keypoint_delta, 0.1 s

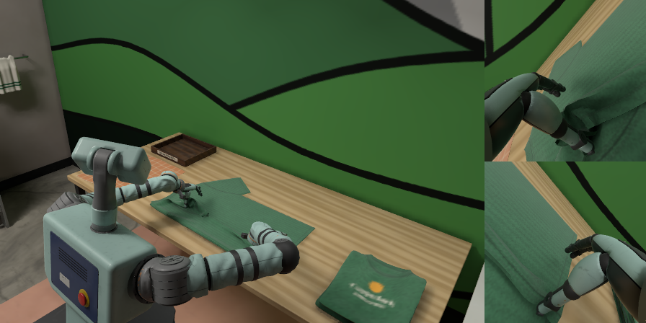R 160 986 1195, 13 98 17, 61 -21 76, 81, tips 13 -10 103, 18 89 104, 3 90 105. L -198 985 1524, 13 98 17, -61 21 -76, 81, tips 13 10 103, 18 -88 105, 3 -89 105. Base. Camera 1020, 1 45 89, 100 -3 0

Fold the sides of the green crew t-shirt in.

R504505505500500500500501500t500500500i500499501m500500500 L505505505498500500498501500t500500500i500499500m500500500 B540500500
